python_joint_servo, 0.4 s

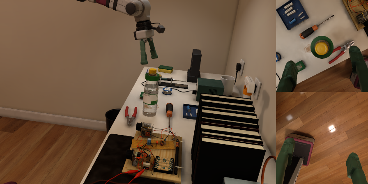R joints 53 7 63 12 -113 13, 562 -212 246, 0 0 -100, 0 -100 0, 100. L joints -13 86 67 91 -62 3, 279 709 260, 22 13 -97, 50 -86 0, 100. Torso joints 850. Camera 1106 53 537, -75 55 -38, 57 82 6
right.servo_j([0.922, 0.114, 1.099, 0.201, -1.977, 0.231])
right.gripper.move(0.100)
left.servo_j([-0.230, 1.498, 1.164, 1.587, -1.080, 0.045])
left.gripper.move(0.100)
torso.move(0.850)

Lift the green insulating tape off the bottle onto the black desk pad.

right.servo_j([0.925, 0.114, 1.091, 0.201, -1.973, 0.230])
left.servo_j([-0.035, 1.332, 0.998, 1.402, -1.152, -0.058])
left.gripper.move(0.076)
